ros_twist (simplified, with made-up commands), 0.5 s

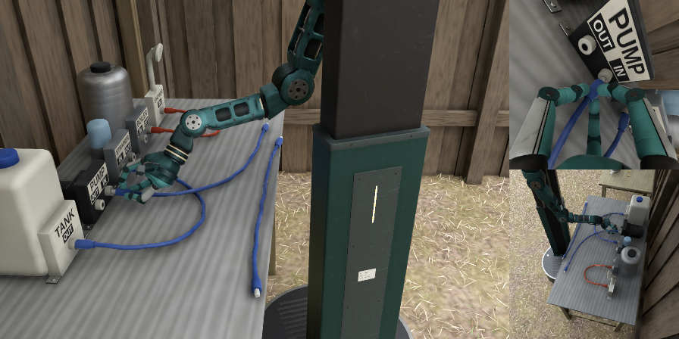R 89 549 45, 30 77 -56, 91 -5 41, 16, tips 0 -17 150, 13 7 150, -15 9 151. Base. Camera -1008 478 686, 85 -20 -49, -25 -97 -3

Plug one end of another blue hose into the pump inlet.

twist: {linear: {x: 0.003, y: 0.007, z: 0.000}, angular: {x: 0.00, y: 0.00, z: 0.00}}
gripper: {position: 0.001}
thumb: {thumb_x: 0.000, thumb_y: 0.004, thumb_z: -0.004}
index: {index_x: -0.007, index_y: -0.003, index_z: -0.003}
middle: {middle_x: 0.008, middle_y: -0.006, middle_z: -0.004}
cmd_vel: {linear: {x: 0.000, y: 0.000}, angular: {z: 0.000}}
